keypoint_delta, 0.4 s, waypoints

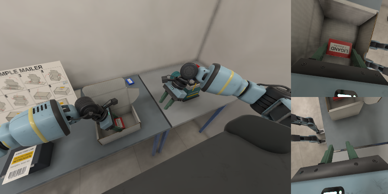R 99 424 347, -43 88 -19, -42 -1 91, 40. L -153 507 279, 37 91 18, 43 0 -90, 74. Base. Camera 1333, 0 73 69, 100 0 0

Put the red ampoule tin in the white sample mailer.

R500500500 L499515499496501511504500492
